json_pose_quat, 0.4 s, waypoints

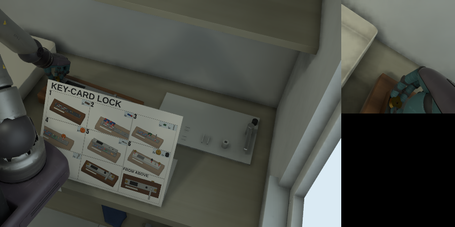R 488 239 888, -1 0 -100, 100 2 -1, 13, tips 11 32 124, 23 60 125, 2 60 125, -10 43 56, -22 42 51. Base. Camera -358 -563 1938, 63 26 -73, 46 -88 9
{"arm": {"position": [0.488, 0.239, 0.888], "rotation": [0.004, -0.700, -0.714, 0.001], "gripper": 0.013, "thumb": [0.011, 0.032, 0.124], "index": [0.023, 0.060, 0.125], "middle": [0.002, 0.060, 0.125], "ring": [-0.010, 0.043, 0.056], "little": [-0.022, 0.042, 0.051]}, "base": [0.000, 0.000, 0.000]}

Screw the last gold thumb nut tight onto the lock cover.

{"arm": {"position": [0.489, 0.237, 0.888], "rotation": [0.001, -0.737, -0.676, -0.001], "gripper": 0.000, "thumb": [0.021, 0.069, 0.105], "index": [0.020, 0.037, 0.115], "middle": [0.005, 0.043, 0.115]}}
